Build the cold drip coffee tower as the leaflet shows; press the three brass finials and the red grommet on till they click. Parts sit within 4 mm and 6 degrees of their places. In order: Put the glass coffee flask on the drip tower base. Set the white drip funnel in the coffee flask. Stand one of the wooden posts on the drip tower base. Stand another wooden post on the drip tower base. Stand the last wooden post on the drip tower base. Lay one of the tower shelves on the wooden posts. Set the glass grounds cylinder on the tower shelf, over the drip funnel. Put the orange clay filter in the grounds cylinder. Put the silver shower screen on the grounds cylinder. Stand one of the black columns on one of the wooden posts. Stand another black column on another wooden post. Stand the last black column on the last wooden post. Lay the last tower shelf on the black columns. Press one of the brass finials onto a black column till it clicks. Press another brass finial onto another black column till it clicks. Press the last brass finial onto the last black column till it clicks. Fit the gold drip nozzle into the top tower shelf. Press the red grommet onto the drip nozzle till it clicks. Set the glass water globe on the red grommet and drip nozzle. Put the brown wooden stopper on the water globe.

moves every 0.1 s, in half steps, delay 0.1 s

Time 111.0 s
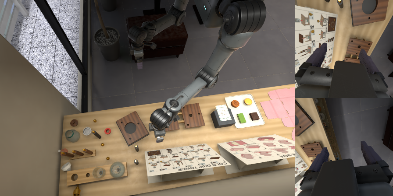C564 R487711415500600500485500599094e545681480 L514722307500600500485500599094e577684369

hold
B502501500
B508503500
B517506500
B526510500
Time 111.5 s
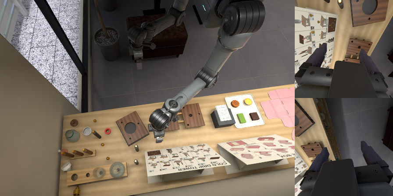C564 R485712414500600500485500599094e544681479 L512722306500600500485500599094e576684368

B534513500
B541515500
B547517500
B552519500
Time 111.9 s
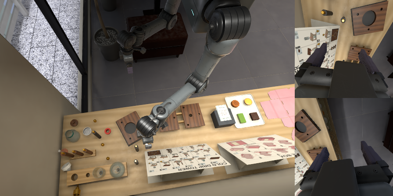C564 R470711405500600500485500599094e530681472 L497722297500600500485500599094e563684361

B557521501
B560523501
B563524500
B564524500
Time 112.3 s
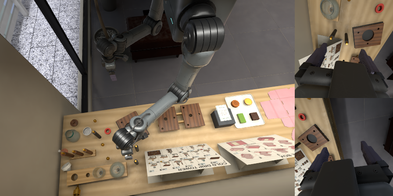C564 R446711392500600500485500599094e507681459 L473722284500600500485500599094e540684348

B564524500
B563523500
B562523500
B559522501
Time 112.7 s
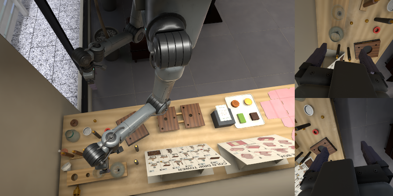C564 R420711377500600500485500599094e481681444 L447722269500600500485500599094e513684333

B554520501
B549518500
B543516500
B536514500
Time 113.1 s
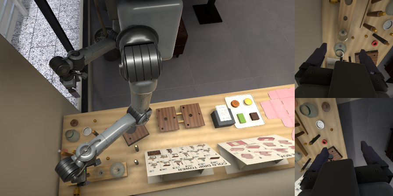C564 R398711365500600500484500599094e458681431 L425722257500600500484500599094e491684321

B529511500
B521508500
B512504500
hold
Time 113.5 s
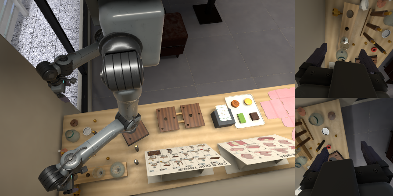C564 R387711358500600500484500599094e446681424 L414722251500600500484500599094e479684314

hold
hold
hold
hold
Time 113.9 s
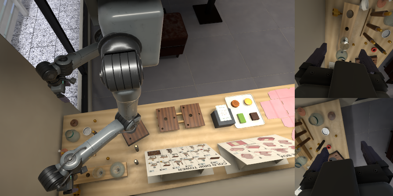C564 R388711359500600500484500599094e445681424 L415722251500600500484500599094e478684313

hold
R486502531 L484508524500504500500
R472502563499502502500 L468518551500508500472
R467504574498508514500 L460524567500520500500
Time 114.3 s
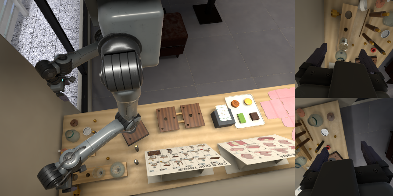C564 R385712363500600500485500599094e446681425 L412723254500600500487500599094e478684314

R467504567494516525500 L460526567500530500500
R462504574493520529500 L457530572500534500500
R456504587493518529500 L449532583500532500500
R452504596494518527500 L446534588502530501500
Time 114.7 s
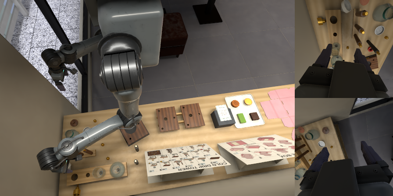C564 R377712379482598497496502600094e449683440 L403729270500600500508500600066e479684317

R451504598494518527500 L447534584502530501500
R452504596494516527500 L447532584500530500500
R453504598496516526500 L447534584499530502500
R453502598494518525500 L447536584501530503500
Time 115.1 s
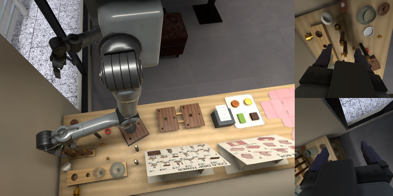C564 R367713401462592496508508599094e455683457 L391737289501600499531500595066e477684318

R453502598494518525500 L449536583502532501500
R455502599495516524500 L454538574500534500500
R453502598494516525500 L460544563500534500500
R457504593494520527500e539496508 L467558553502520501500
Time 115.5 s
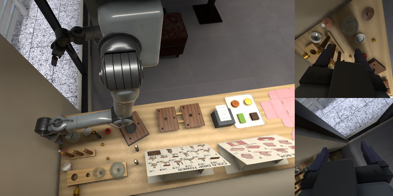C564 R357713423445583498519514597094e466681464 L380745306501600499554500584066e471684317

R458504590494520527500e528492517 L471570546502508501500
R462502582494518525500 L482564530
R467504572495514522500 L492548512
R476508557496508511500 L499528502
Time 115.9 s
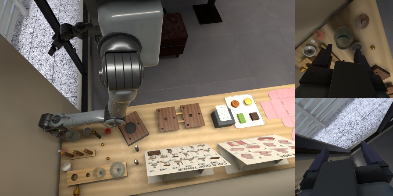C564 R348714442430571504529523593094e473680465 L375759315501600500559499581066e463682317

R482510545
R489506524
hold
hold
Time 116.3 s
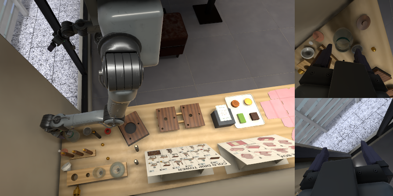C564 R345716450428569504530525592094e473680465 L375761315501600500559499581066e462682317

R500500500
L498504499
L497520497
L495536496499500502500
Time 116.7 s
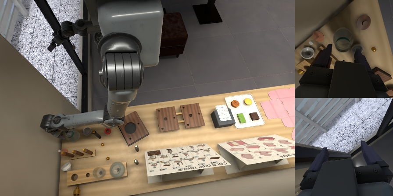C564 R345716450428569504530525592094e473680465 L375762315501600500559499581066e462682317

L497540497
L500536500
L500520500
hold
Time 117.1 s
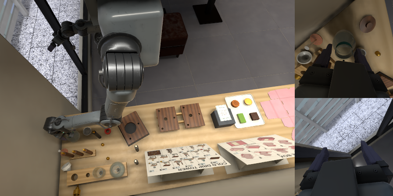C564 R345716450428569504530525592094e473680465 L375770314500600500559500581066e459681316

L500500500
L500500500500500500470
hold
hold
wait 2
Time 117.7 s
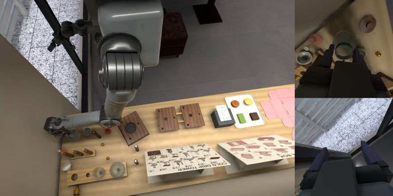C564 R345716450428569504530525592094e473680465 L375770314500600500559500581048e458681316

hold
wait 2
L502472501
L507442504
L523424513
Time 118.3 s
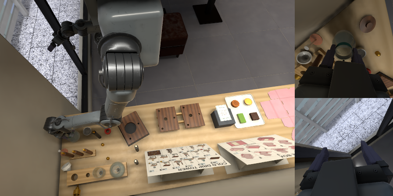C564 R345716450428569504530525592094e473680465 L375768314500600500559500581047e460681316

L545420524
L570434536
L587454544
L596476548
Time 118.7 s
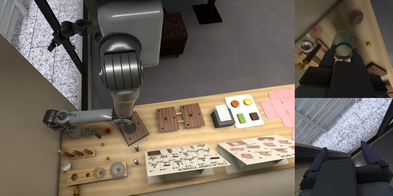C564 R345716450428569504530525592094e473680465 L384752319499600500559500581047e474684318

L598488549
L602494544
L603494538
L606496529
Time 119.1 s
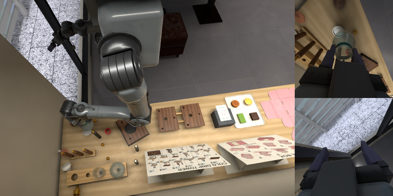C564 R345716450428569504530525592094e473680465 L406748329499600500559501581047e495683317

L609496521
L612494511
L610494503
L609496494
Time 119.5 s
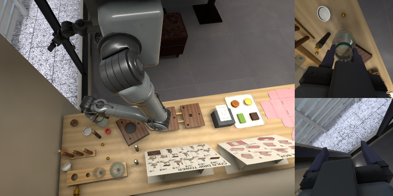C564 R345716450428569504530525592094e473680465 L430747334499600500559500581047e516677310

L610498490
L609504486
L606514482e558436447
L595536485e541448460
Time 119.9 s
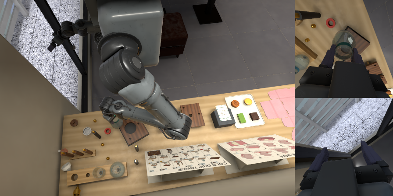C564 R345716450428569504530525592094e473680465 L454747332500600500559500581047e533664297

L579554489
L549556492
L522548496
L504528499
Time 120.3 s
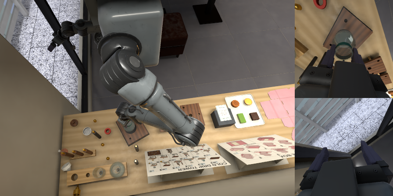C564 R345716450428569504530525592094e473680465 L471757329500600500559500581047e539656291

L500508500
hold
hold
L501504498
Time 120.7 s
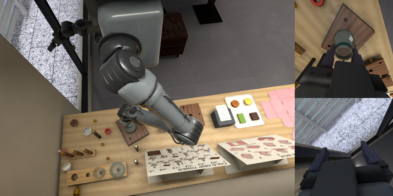C564 R345716450428569504530525592094e473680465 L471761329500600500559500581047e539657292

L501512496
L501516498
L500518500
L500522500
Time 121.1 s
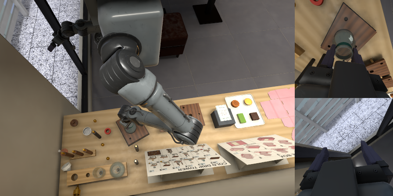C564 R345716450428569504530525592094e473680465 L472763328500600500559500581047e538658293

L500522500
L500514500
hold
hold
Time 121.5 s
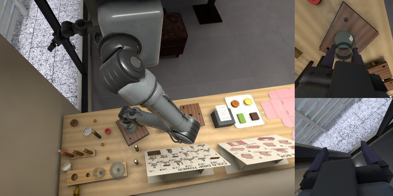C564 R345716450428569504530525592094e473680465 L471767328500600500559500581047e537660294

L500500500500500500515
hold
hold
hold
hold
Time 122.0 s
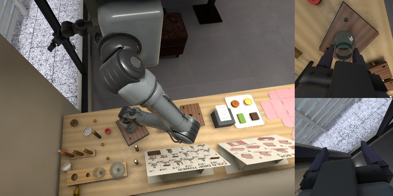C564 R345716450428569504530525592094e473680465 L471767328500600500559500581061e537660294

hold
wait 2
R531508509497502503500 L500474500
R562520517494504506500 L500450500
R583532523493504508500 L504440499
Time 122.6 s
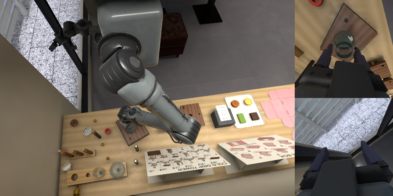C564 R349717451427568504530527591094e476680465 L471763328500600500559500581062e538659293

R578532526493504510500 L503442499
R561528525495506509500 L498462499
R543522517
R520512508499502502500
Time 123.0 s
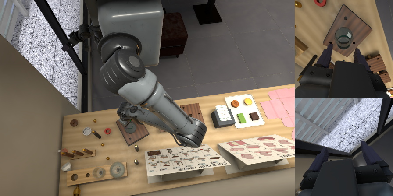C564 R364723456423564504532533589094e494675466 L472754328500600500559500581062e540654290

R505504504
hold
hold
hold
B506506500
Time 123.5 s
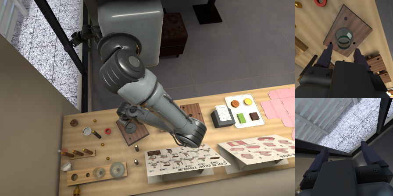C564 R366724457423563504532533589094e497673466 L472754328500600500559500581062e540654290

B517517500
B529527500
B536533500
B536534500
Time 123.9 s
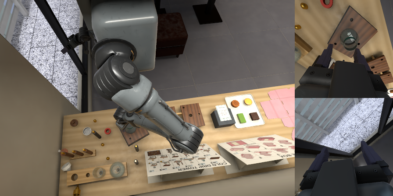C564 R361724449423563504532533589094e491673458 L466754321500600500559500581062e535654282

B532531500
B523522500
B511510500
hold
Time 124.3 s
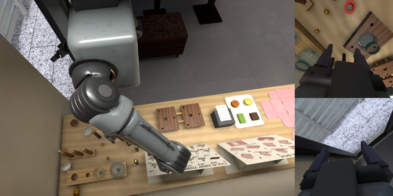C564 R348724433423563504532533589094e480673443 L454754305500600500559500581062e523654267

hold
R502500501
hold
hold
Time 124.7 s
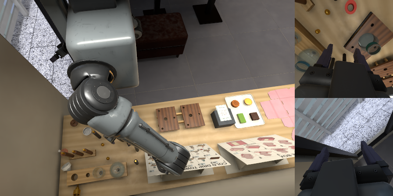C564 R348724434423563504532533589094e479673443 L454754306500600500559500581062e523654267

hold
L487498467
L473496431501502503504
L468496408505510512500
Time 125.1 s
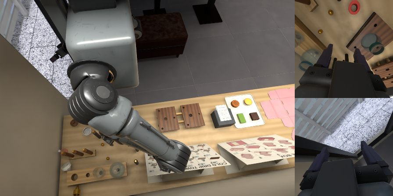C564 R348724434423563504532533589094e479673443 L452754301499600500559500581062e524654268

L466498401507516519500
L462498398507516517500
L453498402506514514500
L434500415505514516500
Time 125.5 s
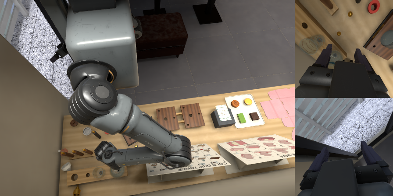C564 R348724434423563504532533589094e479673443 L443753279488599505567504574066e526653273

L417502428505514516500
L403502449507512513500
L394502469505508510500
L389504487504508508500
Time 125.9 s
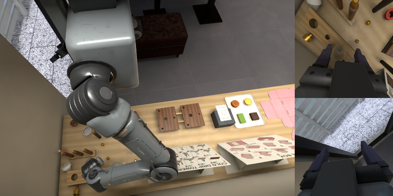C564 R348724434423563504532533589094e479673443 L424753265478597512573508568066e514660262

L389506499502508507500
L389506508502506507500
L389510514502506507500
L390516516503508509500
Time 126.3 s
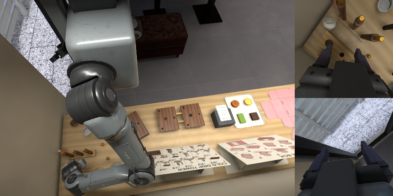C564 R348724434423563504532533589094e479673443 L400755266474595515576511564066e495669259

L393522515503508509500
L403536510502504507500
L415550505
L444552504
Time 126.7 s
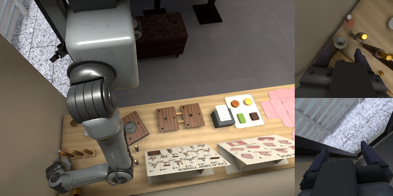C564 R348724434423563504532533589094e479673443 L377762269469593518578514561066e475675260

L471546499
L492528498
hold
hold
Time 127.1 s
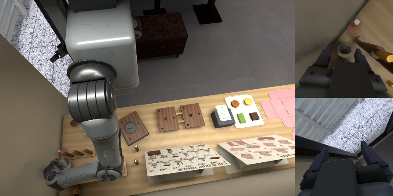C564 R348724434423563504532533589094e479673443 L371769269469593518578514561066e464677262

hold
hold
L503512499504500493500
L505526497510500486500
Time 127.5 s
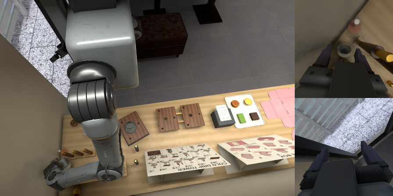C564 R348724434423563504532533589094e479673443 L372770269470593518578513561066e465677262

L501540498510500488500
L501554498506500494500
L502556501
L501546498
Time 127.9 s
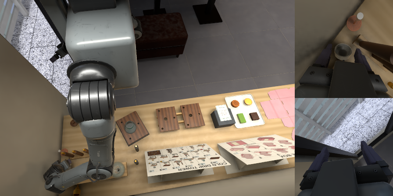C564 R348724434423563504532533589094e479673443 L372780268476594524578504562066e455677263

L501526498
hold
hold
L500498500500500500478
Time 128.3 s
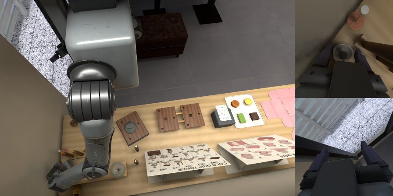C564 R348724434423563504532533589094e479673443 L372784268476594524579504562066e450677264

hold
hold
hold
hold
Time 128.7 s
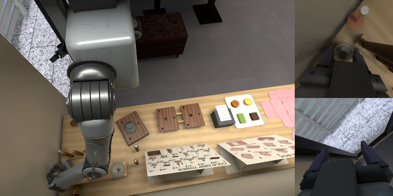C564 R348724434423563504532533589094e479673443 L372784268476594524579504562055e451677264

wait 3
L497480503
L494454505e530504499
L497432501
L500418500
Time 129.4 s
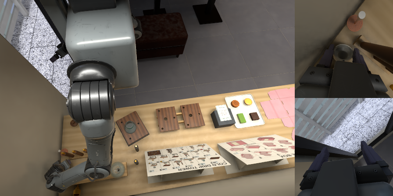C564 R348724434423563504532533589094e479673443 L371779268476594524578504562055e454677264

L500406500
L500404500
L500404500
L498404499
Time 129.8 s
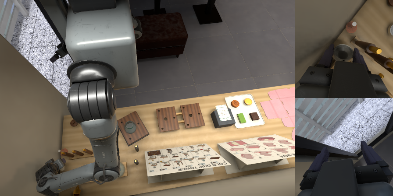C564 R348724434423563504532533589094e479673443 L372760269476594524578505562055e462677261

L499404497
L498408499e491474453
L500420500e491462434
L501438498e490462438
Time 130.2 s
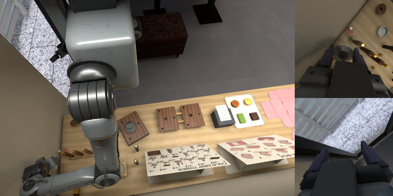C564 R348724434423563504532533589094e479673443 L371739269476594524578505562055e462674255

L499466502e492476464
L499490502
hold
hold
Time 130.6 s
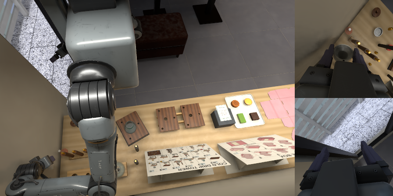C564 R348724434423563504532533589094e479673443 L371730269476594524579504562055e460669247

B499499501
B495496506
L502500501 B487489516
B478481529
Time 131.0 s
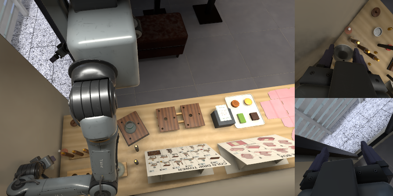C564 R348724433423563503531533589094e479673444 L373730268476594524578504563055e462668248

B470474540
B463468548
B458462555
B455458561
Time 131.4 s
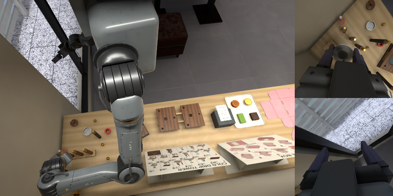C564 R351724432423563493519533592094e480673457 L398730272473594521569504572055e485668261

B453456564
B453456565
B454458562
B457461558
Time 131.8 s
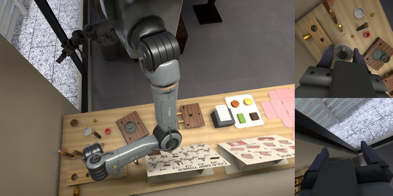C564 R356725432426563479501533594094e477673481 L433730284470594515554504584055e520668289

B462465552
B468471544
B475478533
B483485523
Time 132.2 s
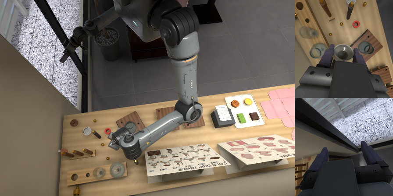C564 R359724432430563468487533593094e471673500 L457731297467594510540504591055e544668317

B492493511
hold
hold
hold
